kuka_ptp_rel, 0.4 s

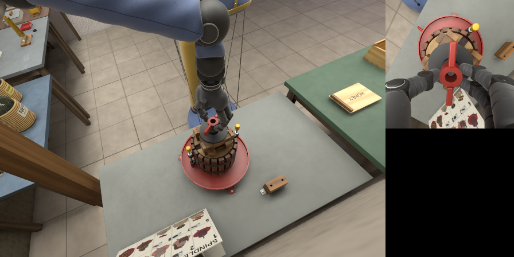R joints 105 59 -117 118 -75 1 119, 641 -379 1077, -1 0 -100, 88 47 -1, 32, tips 0 -28 176, 15 26 178, -15 26 177. Torso joints 879. Base. Camera 993 -583 1631, -54 18 -82, 47 87 -11

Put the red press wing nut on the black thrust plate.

PTP_REL {A1 -0.09, A2 -0.22, A3 -0.05, A4 0.00, A5 -0.10, A6 -0.23, A7 0.53}
GRIP(18.8)
SET_thumb({thumb_x 0.0, thumb_y -20.5, thumb_z 7.0})
SET_index({index_x 0.0, index_y 17.0, index_z 5.0})
SET_middle({middle_x 0.0, middle_y 16.8, middle_z 4.9})
